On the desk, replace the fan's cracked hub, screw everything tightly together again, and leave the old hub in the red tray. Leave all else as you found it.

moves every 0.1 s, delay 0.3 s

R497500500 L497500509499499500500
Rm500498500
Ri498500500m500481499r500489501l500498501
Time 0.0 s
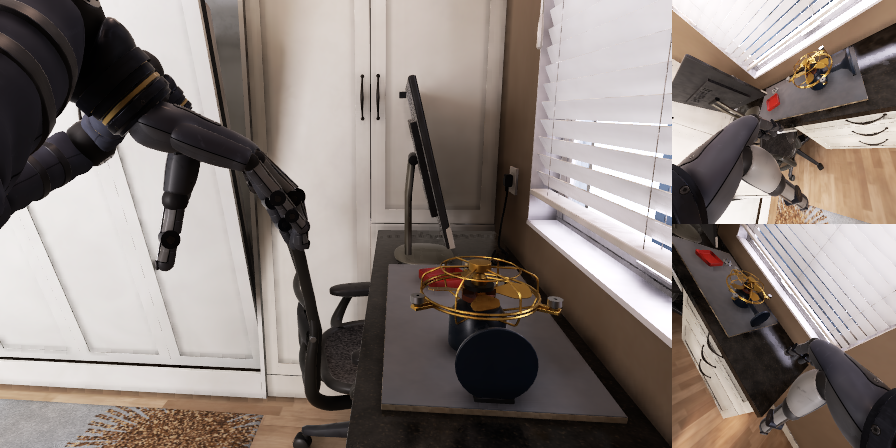C514 R470531354507600501593493535096t515488623i521606624m504606625r488607622l472604602e441515280 L445533452501600507408503461096t515512623i521394624m504394625r487393622l472395602e359519502

Ri496500500m500456485r500458494l502476507
Ri495500500m501445462r502437467l506446496
Rm502460457r503450448l507439468
Ri498500500m502483470l504464454
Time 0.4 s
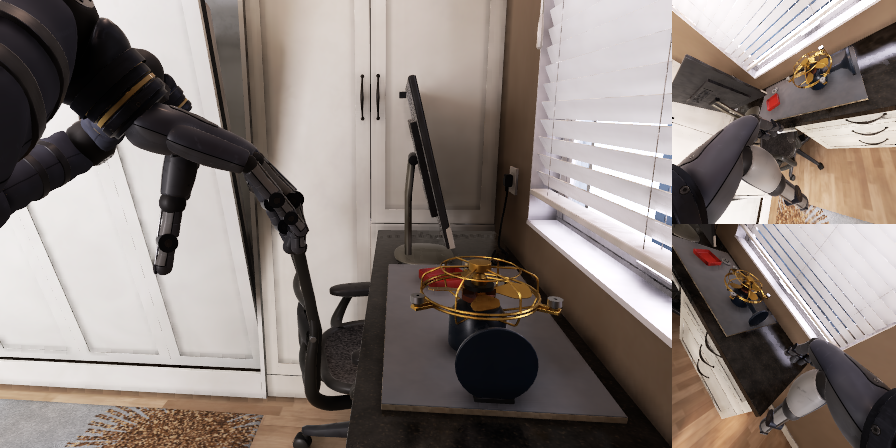C514 R471531353508600502593492535096t515488623i520606624m504593625r488599622l472602603e441515278 L445533452500600507408503461096t515512623i521394624m504394625r487393622l472395602e359519502

Rm501496488l502490464
Rm500499494l500500487
Rm500500495r500501495l500500495
hold
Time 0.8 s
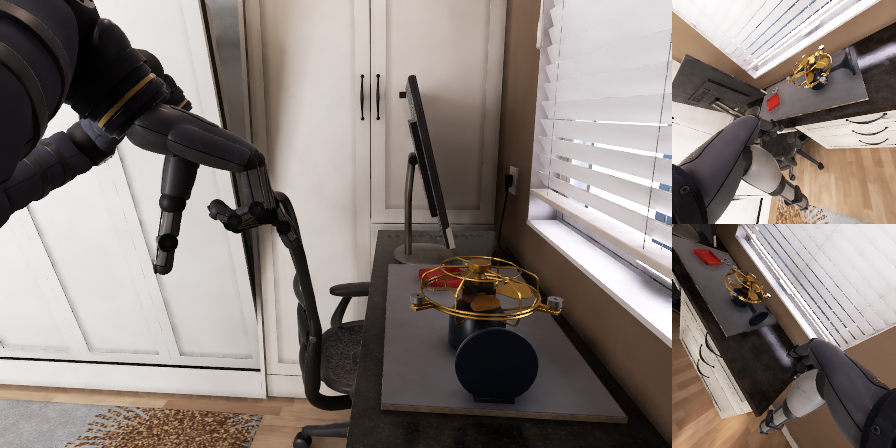C514 R471531353508600501593492535071t515488623i516605624m506544580r490539572l479538569e441515278 L445533452500600507408503461096t515512623i521394624m504394625r487393622l472395602e359519502

R496499506r500500498 Li501500500r500511501l500502501
Rr500500499 Li502500500m501500500r500542494l502524507
Li502500500m502500500r502563467l506554496
R497499506 Lr503550448l507561468
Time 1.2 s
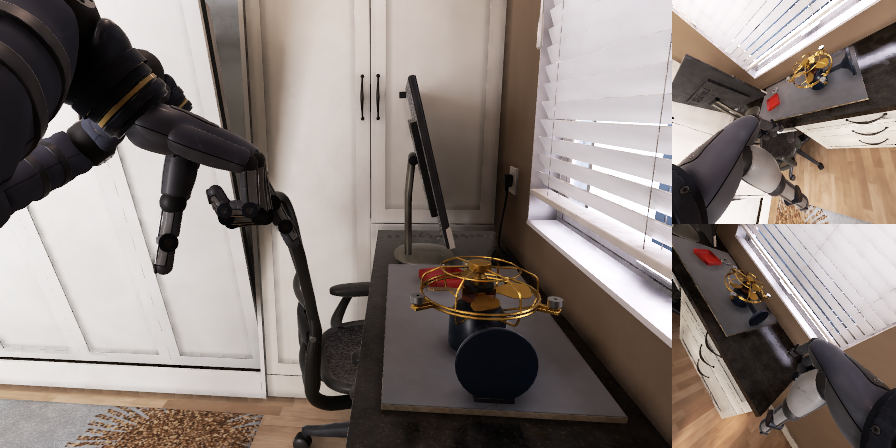C514 R470531353508600501593492535072t515488623i515606624m506544574r490540567l478539560e441515278 L445533452500600507408503461096t515512623i521394624m504394625r488396622l472396603e359519502

Li501500500l504536454
Ll502510464
Ll500500487
Lr500499495l500500495
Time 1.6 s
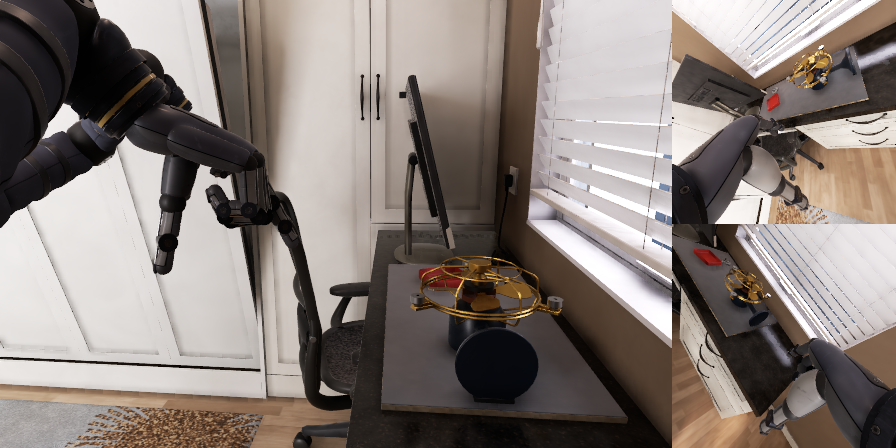C514 R470531353508600501593492535072t515488623i515606624m506544574r490540566l478539560e441515278 L445533452500600507408503461096t515512623i523394624m506394625r490460580l478459586e359519502

R497497506 L497499509
R497492506e491515477 L497494509r500500498e541479478
R496486506e491508476 L497487509r500500499e541472478
R496480506e491503476 L496481510498498499500e541467478
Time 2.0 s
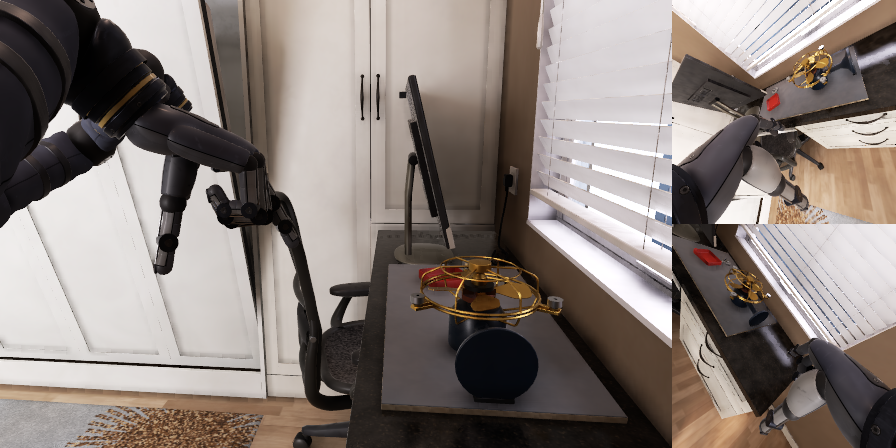C514 R471531353508600501593492535072t515488623i515606624m506544574r490540566l478539560e441515278 L445533452500600507408503461096t515512623i524394624m506394625r490460568l478461561e359519502

R496475506e492501478 L496476510e542465478
R496472506e492499478 L496473511e542463477
R497475506e492501477 L496477512e542464478
R497477507e492501477 L496479512e541464478
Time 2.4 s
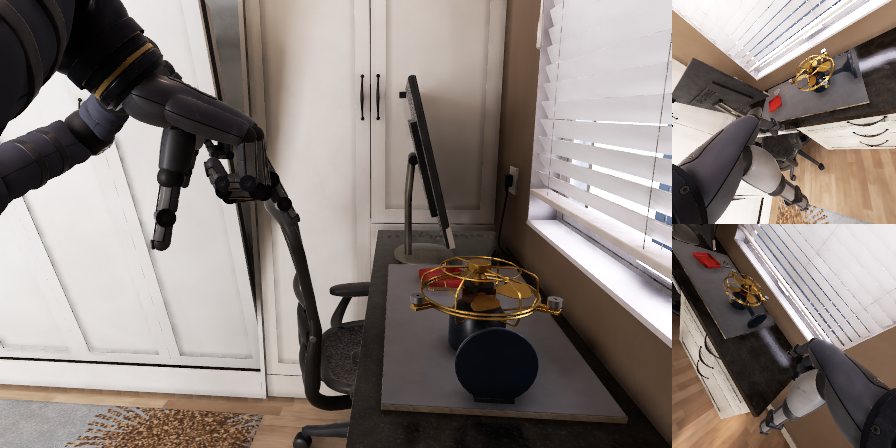C514 R471524353508600501593492535072t515488623i515606624m506544574r490540566l478539560e441510279 L445526452501600507408504461096t515512623i524394624m506394625r490460566l478461560e359513502

R496478507e492501476 L496479512e541464478
R496477507e492501476 L496478513e542464478
R496477507e492502476 L495479514e542465478
R496477508e491502476 L495479514498497499500e541465478
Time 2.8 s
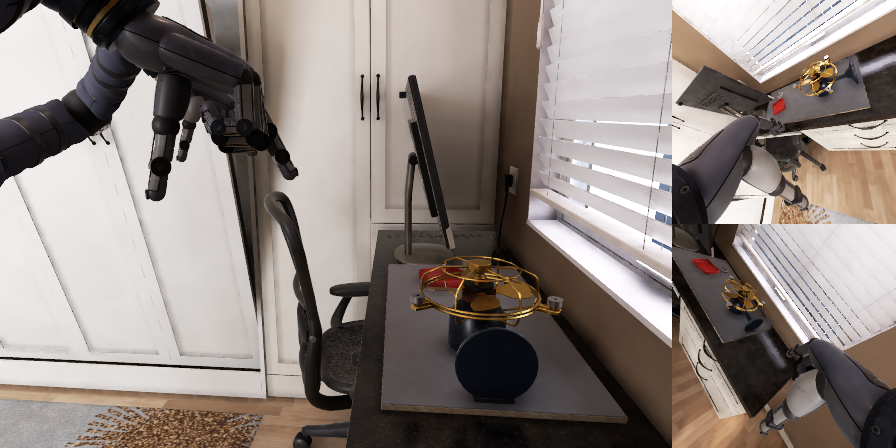C514 R471513353508600501593492535072t515488623i515606624m506544574r490540566l478539560e441499279 L445515452501600507408504461096t515512623i524394624m506394625r490460566l478461560e359504502

R496480508501500502500e491504475 L495481515e542467478
R496479508e492505475 L495480515e542466478
R496479508502501502500e492504475 L495480515e542466478
R496479508e492504475 L495480516e542466478
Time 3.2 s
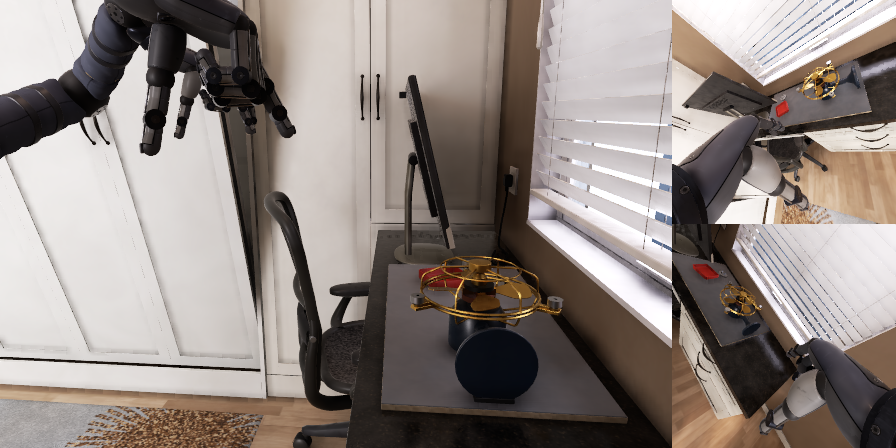C514 R470504353509600501593492536072t515488623i515606624m506544574r490540566l478539560e441489280 L445506452501600507408504461096t515512623i524394624m506394625r490460566l478461560e358494503

R496482507e491506474 L495483517e541467479
R496487507e491510472 L495489517e541471480
hold
hold
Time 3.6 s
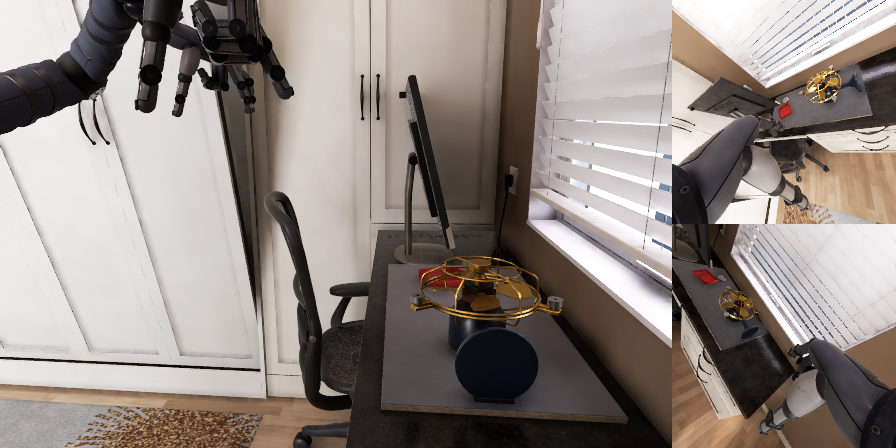C514 R470495354508600502593492535072t515488623i515606624m506544574r490540566l478539560e441478280 L445497452501600507408504461096t515512623i524394624m506394625r490460566l478461560e358484503

hold
R497497508
L494498517
L493499517t500496501i500507501m500504500
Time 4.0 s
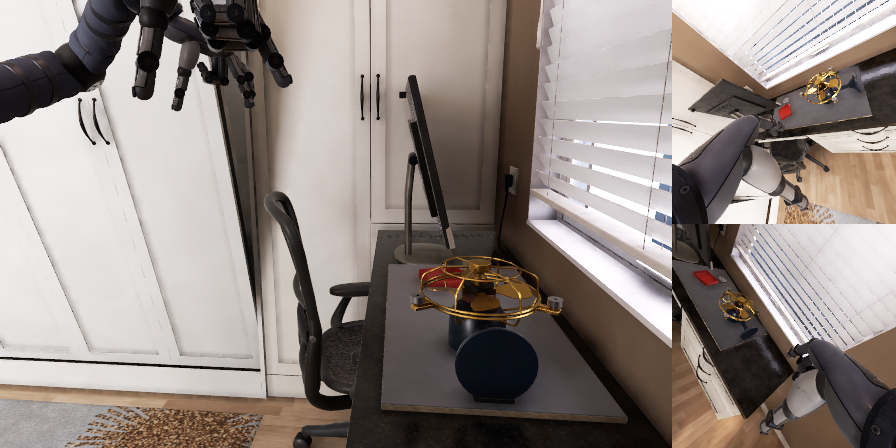C514 R470494354508600502593492535072t515488623i515606624m506544574r490540566l478539560e441477280 L445496452501600507408504461096t515512623i524394624m506394625r490460566l478461560e358482503

L491502518496498500500t500488501i500515501m500512500
L487506520495500500500i500514501m500512500
L481512524496503500500t500487500i500511500m500512500
L474517527496506499500t500488500i500510500m500512500
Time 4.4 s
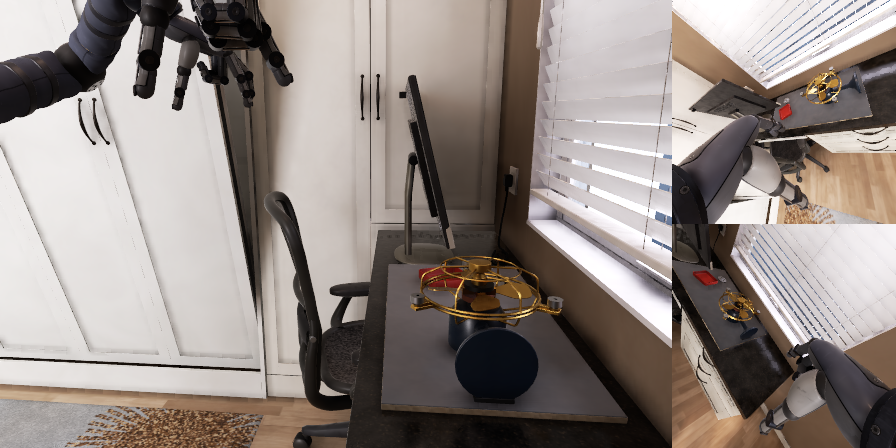C514 R470494354508600502593492535072t515488623i515606624m506544574r490540566l478539560e441477280 L445496452501600507408504462096t515510624i524399625m506396625r490460566l478461560e358482503

L467523530495509499500t500494500i500504500m500511500
L463527532495511500500t500494500i500504500m500505500
L461529533495511500500t500496500
L460529533495510501500t501483499i499508499m500506499r500500498l501499498
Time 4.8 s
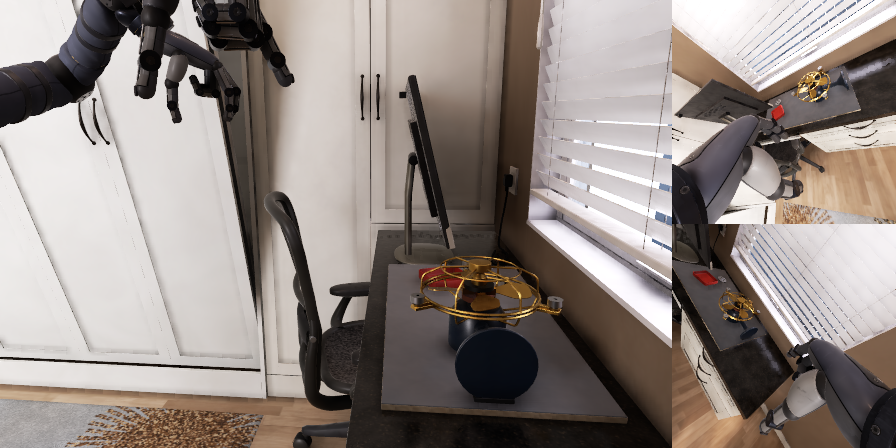C514 R470494354508600502593492535072t515488623i515606624m506544574r490540566l478539560e441477280 L437504455501600503403502475062t515492624i524416626m506415625r490460566l478461560e345490508

L461528533497509501500t500496500i500502500m500503500r500500499l501500500
L463525532498507500500t500502500i500498500m501500500r500500501
L467521531498505500500r500500501l500500501
L471517530499502500500
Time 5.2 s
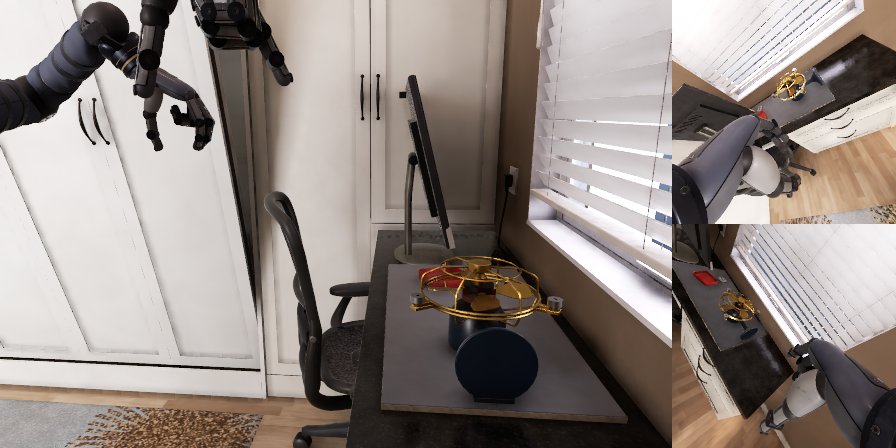C514 R470493354508600502593492535072t515488623i515606624m506544574r490540566l478539560e441477280 L424515459500600500400500499046t516481624i523421625m506420625r490460565l479461559e324499509

L476513528499499500500
L480510526499497500500t500501500
hold
L485504524
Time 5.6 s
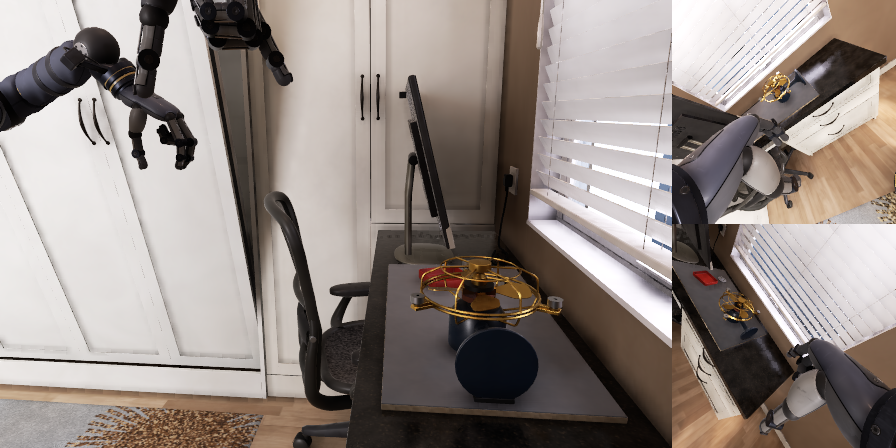C514 R470493354508600502593492535072t515488623i515606624m506544574r490540566l478539560e441477280 L417522461500600500401500512055t515488624i523418625m507418625r490460566l479461560e313502507

hold
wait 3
L485503525
hold
L485503525
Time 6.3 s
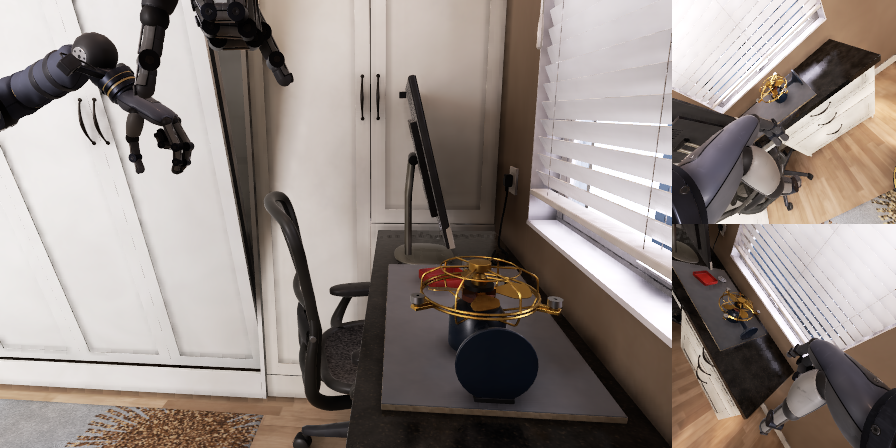C514 R470493354508600502593492535072t515488623i515606624m506544574r490540566l478539560e441477280 L416523462500600501401500514056t515488624i523418625m507418625r490460566l479461560e310502506

L485503525498494501500
hold
hold
L486503523499493500500 B500500502
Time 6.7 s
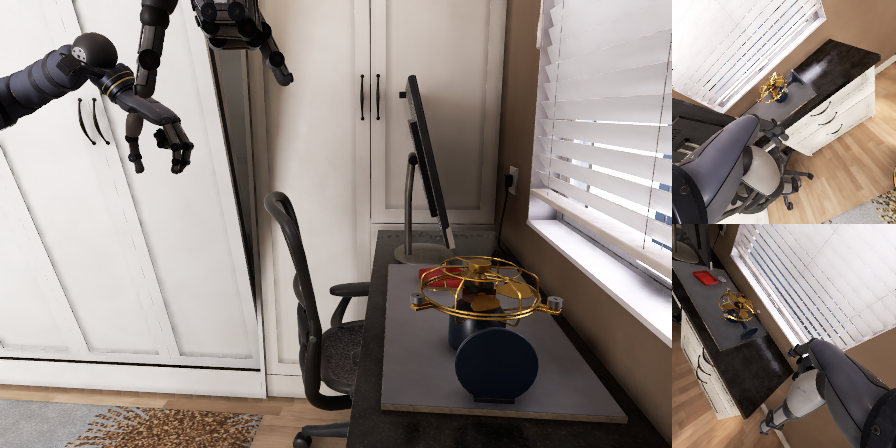C514 R470493354508600502593492535072t515488623i515606624m506544574r490540566l478539560e441477280 L415523462500600500401500514056t515488624i523418625m507418625r490460566l479461560e310502506

B500500509
B500500521
L485504525 B500500535
R496498510 B500500546
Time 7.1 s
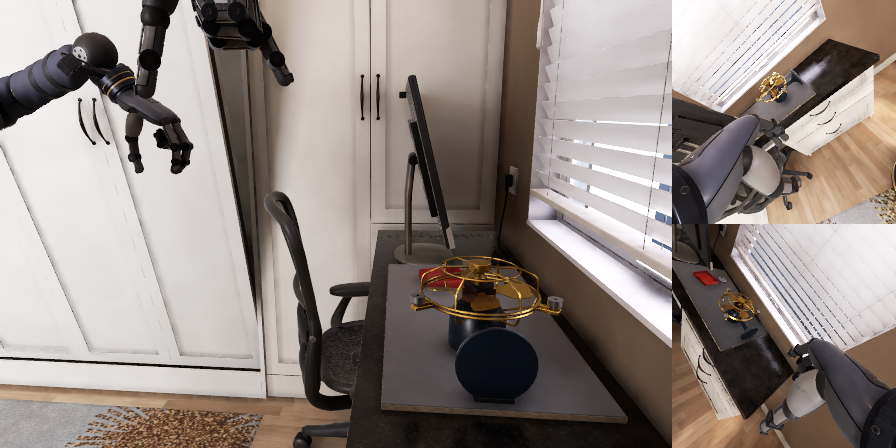C514 R470493354508600502593492536072t515488623i515606624m506544574r490540566l478539560e441477280 L415523462500600500401500514056t515488624i523418625m507418625r490460566l479461560e309502506

B500500555
L483503524 B500500563
R495499508 B500500569
L481503521 B499500572
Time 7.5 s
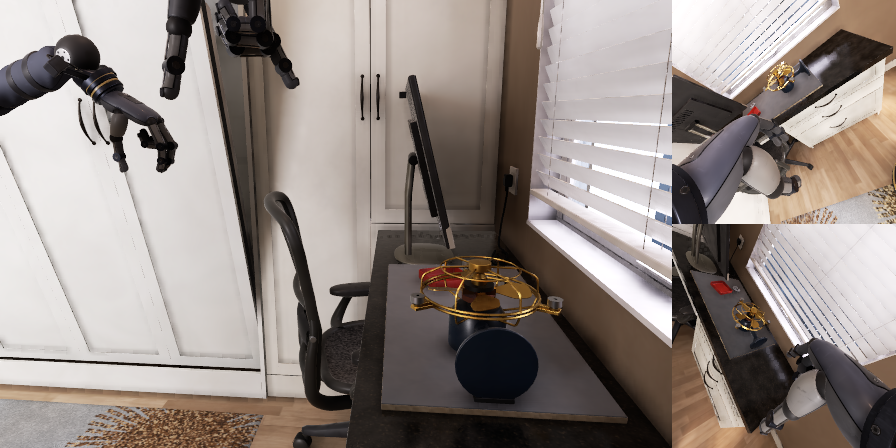C514 R471493369508600503588492546072t515488623i515606624m506544574r490540566l478539560e449477290 L404523470500600500400500503056t515488624i523417625m507418625r490460566l479461560e296502502

B498500572
L477503518 B498500572
B500500574
B501500571
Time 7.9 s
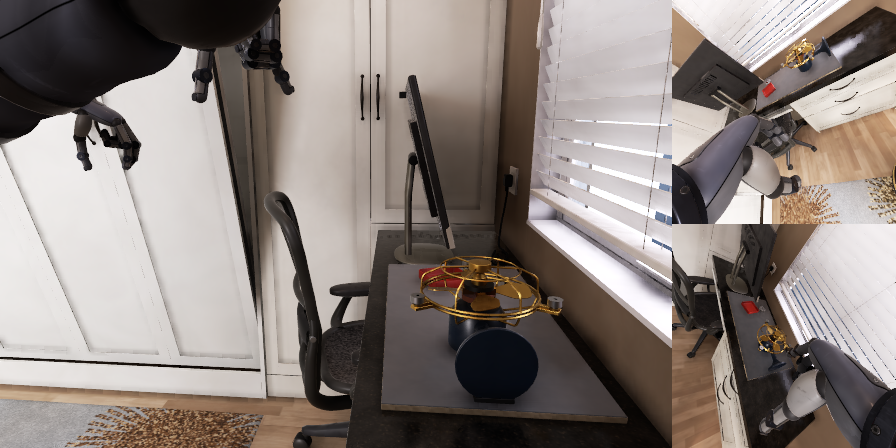C514 R468494399507600504576492564072t515488623i515606624m506544574r490540566l478539560e464477316 L380523483500600500402500481056t515488624i523417625m507418625r490460566l479461560e269502490

B502500564
B502500554
L476503512 B501500544
R493498501 B500500532
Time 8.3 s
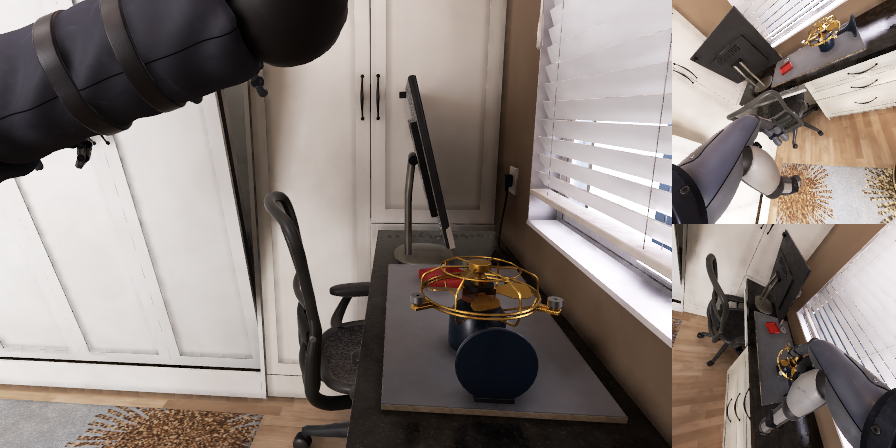C514 R458493425506600505561492579072t515488623i515606624m506544574r490540566l478539560e472477344 L354523488500600500408500460056t515488624i523417625m507418625r490460566l479461560e244502471

L475502509 B500500520
B500500508
R494499503 L476503510 B504500500
B510500495
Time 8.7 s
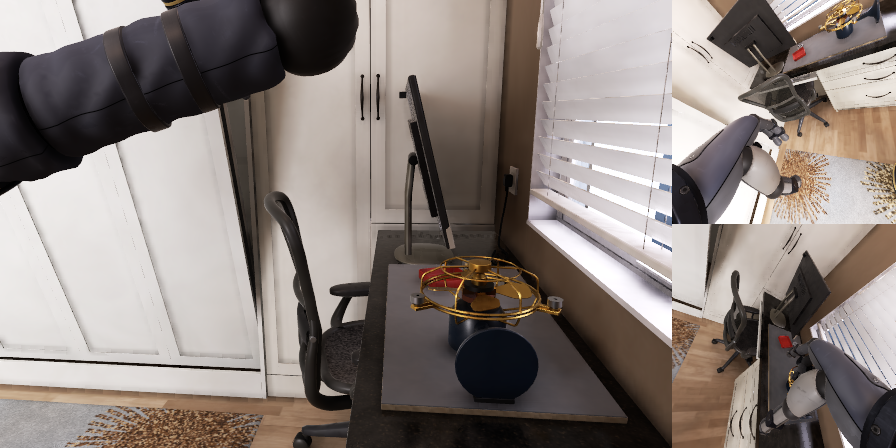C514 R450494439505600506551492586072t515488623i515606624m506544574r490540566l478539560e474477363 L340523489500600500414500450056t515489624i523417625m507418625r490460566l479461560e231502457

R494499504 B518500492
B526500490
B534500487
B541500484
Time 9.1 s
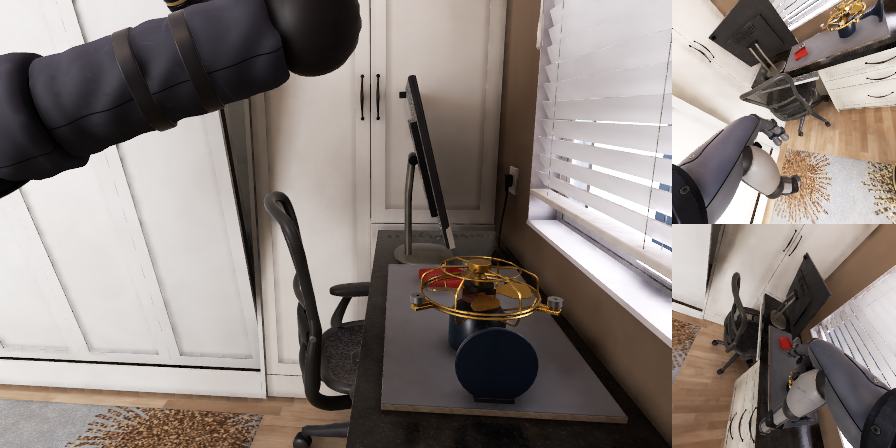C514 R452493441505600506551492586072t515488623i515606624m506544574r490540566l478539560e475477365 L341523491500600500414500449056t515489624i523417625m507418625r490460566l479461560e231502459

B547499482
B552499480
R495499504 B556499479
B561499478
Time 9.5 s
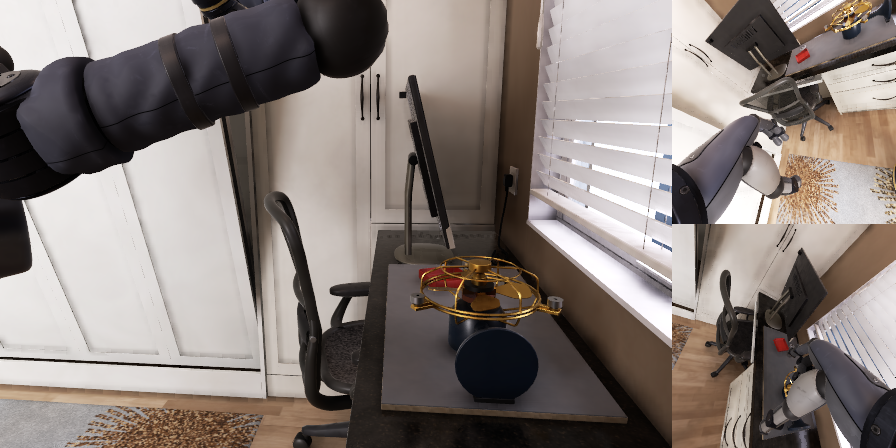C514 R465493452506600506555492583072t515488623i515606624m506544574r490540566l478539560e485477375 L357523507500600500411500454056t515489624i523417625m507418625r490460566l479461560e246502481

B564499477
L477504513 B567498476
B569498475
B570498476
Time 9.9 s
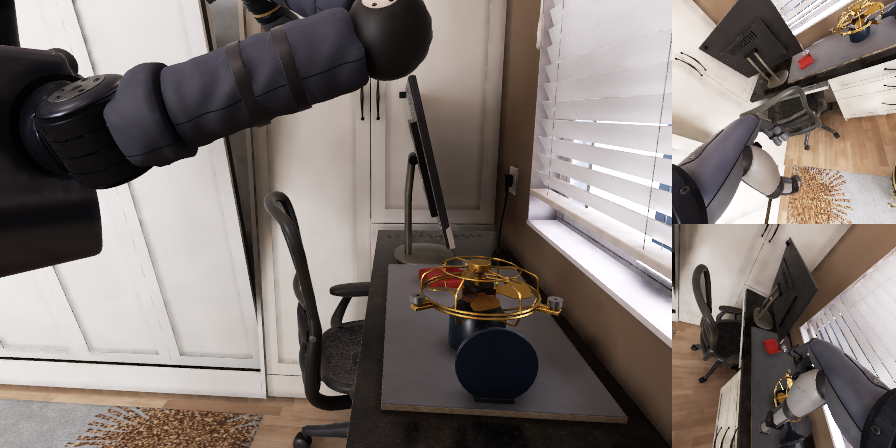C514 R481493464506600506560492580072t515488623i515606624m506544574r490540566l478539560e495477384 L377523526500600500409500459056t515489624i523417625m507418625r490460566l479461560e261502502

B569498477
B568498476
R498497503500500501500 L484500512499495500500 B566498477
R514503497499499500500 L510499501500501501500 B564498479
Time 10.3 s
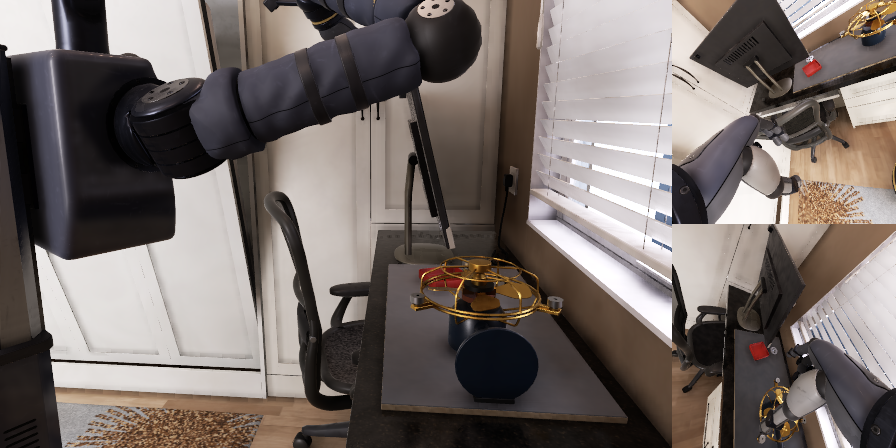C514 R504494479506600505566492575072t515488623i515606624m506544574r490540566l478539560e511477398 L405523548500600500406500466056t515489624i523417625m507418625r490460566l479461560e288502533

L531500488501505502500 B561498479
R515505483 L527495476502506502500 B557499481
R501497475503501500500 L510489469 B551499483
B544499484
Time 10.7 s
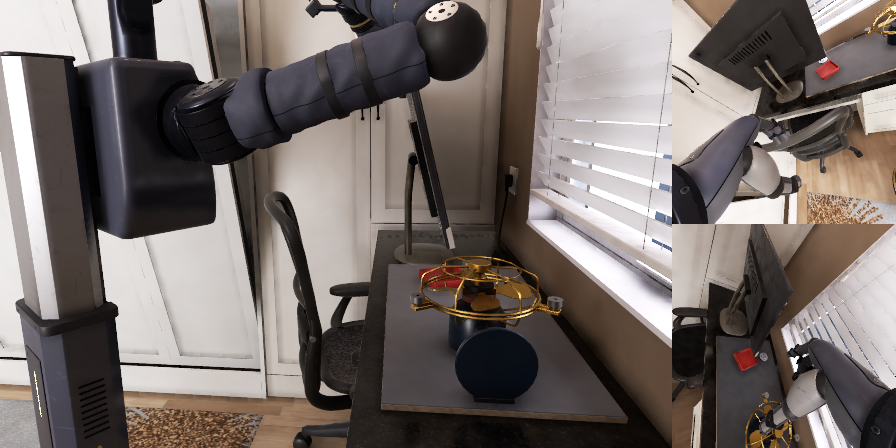C514 R524493496508600502571493570072t515488623i515606624m506544574r490540566l478539560e529481405 L427525575501600498405500469056t515489624i523417625m507418625r490460566l479461560e318502564

B537499486
R484493496 B531499491
L496497501 B524499493
B517499496
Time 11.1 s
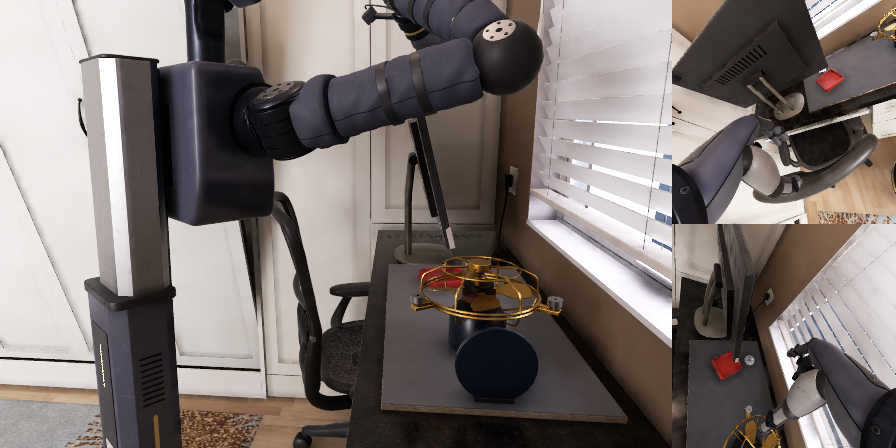C514 R547495499507600504575492566072t515488623i515606624m506544574r490540566l478539560e541483405 L457524581498600500402498479056t515489624i523417625m507418625r490460566l479461560e348500589

B510499497
B504499495
R492496497 B500499482
B499499463
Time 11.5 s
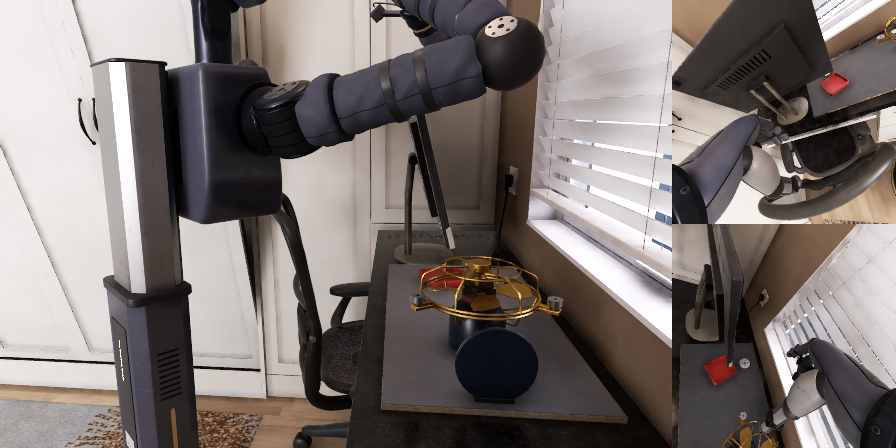C514 R554495503507600503576493564072t515488623i515606624m506544574r490540566l478539560e548483412 L466524587499600500402499480056t515489624i523417625m507418625r490460566l479461560e362500599

R497498495 L498498496 B499499447
B500499441
L504501499500501500500 B500499444
B500499455
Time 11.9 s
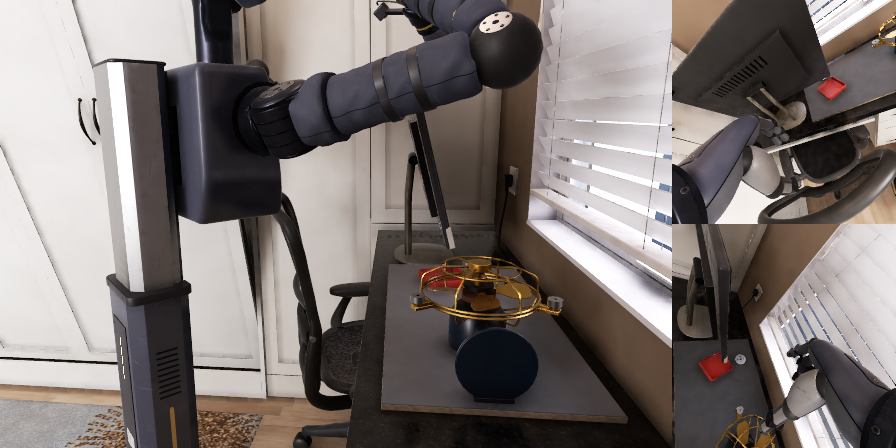C514 R554493490508600503582491557072t515488623i515606624m506544574r490540566l478539560e542483400 L474523582500600500401500489056t515489624i523417625m507418625r490460566l479461560e374500604

L494499501500500499500 B499500473
R493497502 B498500491
R496499504 L495500502
L497500502
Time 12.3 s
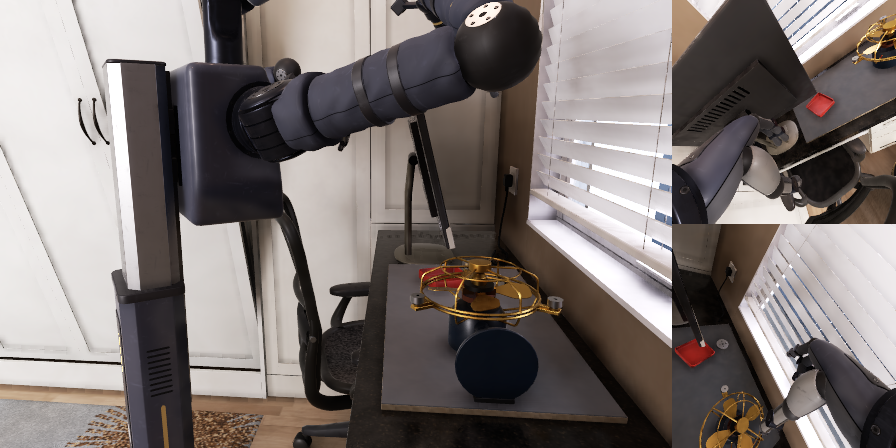C514 R558494472508600502589492545072t515488623i515606624m506544574r490540566l478539560e533484386 L491523574499600500400499504056t515489624i523417625m507418625r490460566l479461560e391500610

hold
hold
hold
hold
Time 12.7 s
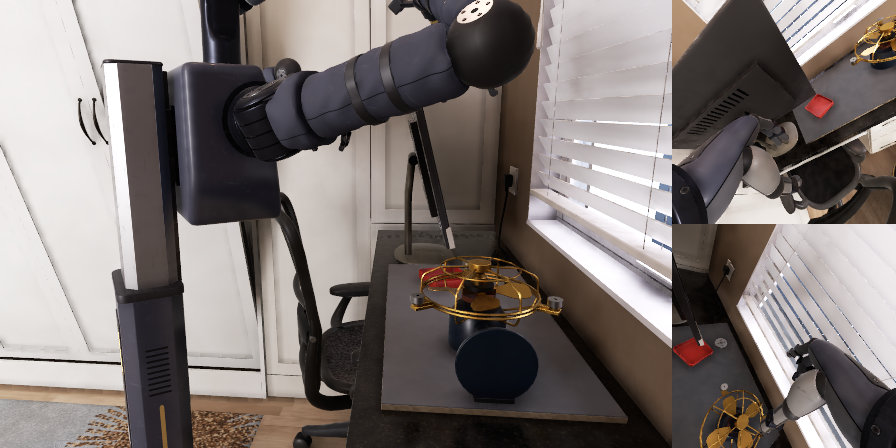C514 R557494472508600502589492545072t515488623i515606624m506544574r490540566l478539560e531483384 L490524574500600500400500504056t515489624i523417625m507418625r490460566l479461560e393500610

hold
hold
R497499500
R498502499500500500500 L498502499500500500500 B500500500
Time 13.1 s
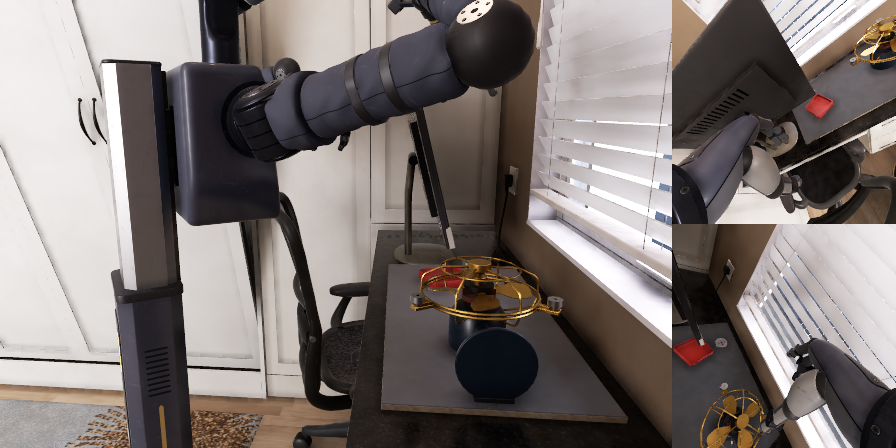C514 R556494472508600502589492545072t515488623i515606624m506544574r490540566l478539560e531483384 L490523574500600500400500504056t515489624i523417625m507418625r490460566l479461560e393500610

hold
hold
hold
hold
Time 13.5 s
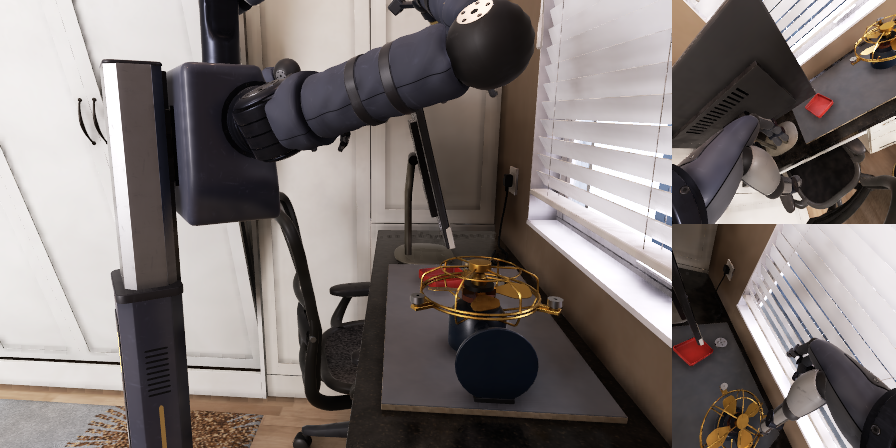C514 R557494472508600502589492545072t515488623i515606624m506544574r490540566l478539560e531484384 L490524574499600500400499504056t515489624i523417625m507418625r490460566l479461560e393500610

R497499500 B500500499
B500500491
B500500480
B500500476
B500500485
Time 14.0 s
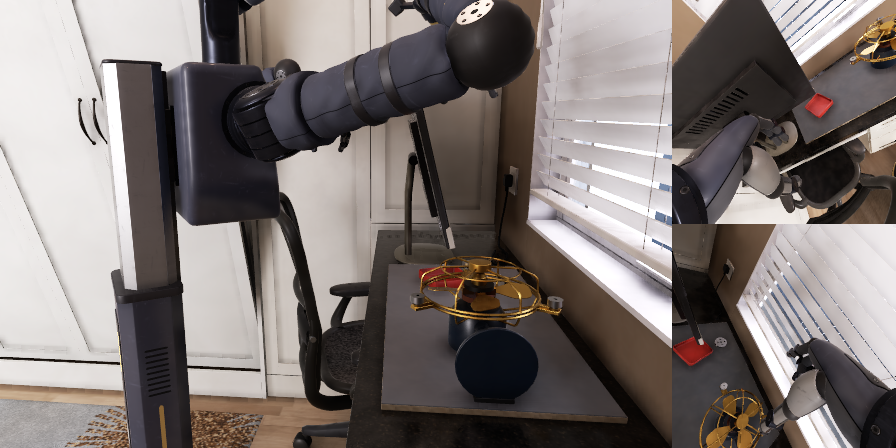C514 R557494472508600501589492544072t515488623i515606624m506544574r490540566l478539560e531484384 L490524574499600500400499504056t515489624i523417625m507418625r490460566l479461560e393500610

hold
hold
hold
hold
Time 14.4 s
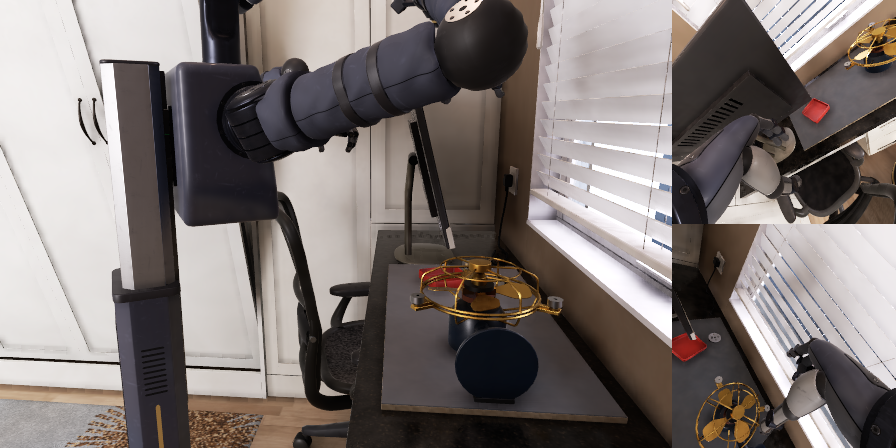C514 R557495464508600501591492540072t515488623i515606624m506544574r490540566l478539560e526484379 L495524570499600501400499509056t515489624i523417625m507418625r490460566l479461560e399500611

R498500499500500500500
hold
hold
hold
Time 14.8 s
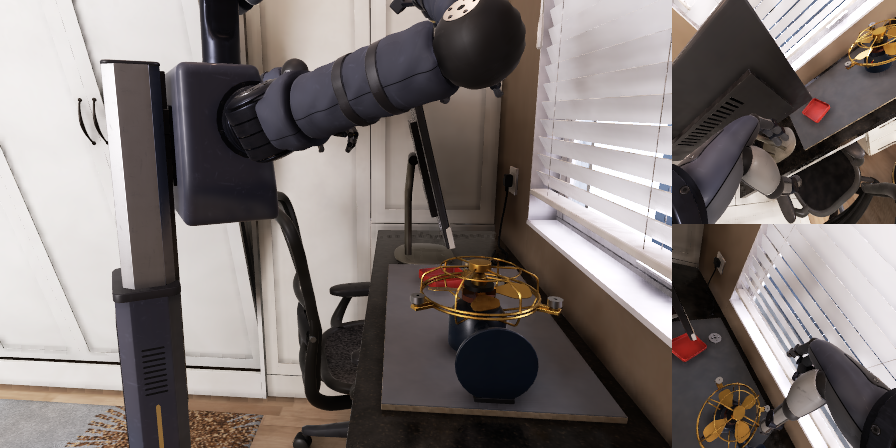C514 R557495465508600501591492540072t515488623i515606624m506544574r490540566l478539560e526484379 L495524571499600500400499509056t515489624i523417625m507418625r490460566l479461560e400500611

hold
R498502499500500500500 L498502500500500500500
L498502499
R498500499500500500500
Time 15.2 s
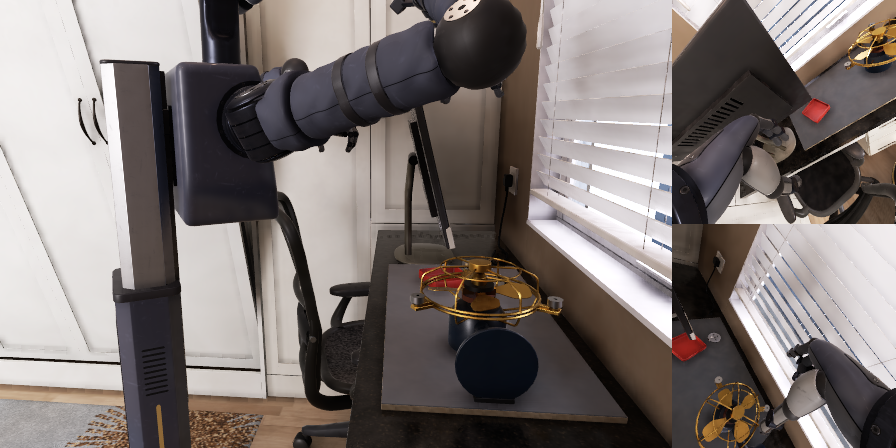C514 R557495465509600501591492540072t515488623i515606624m506544574r490540566l478539560e527484379 L495524571499600500400499509056t515489624i523417625m507418625r490460566l479461560e400500611

hold
hold
R498504502500503501500t500502501i500498501
R498509503500506502500t500510502i500490502
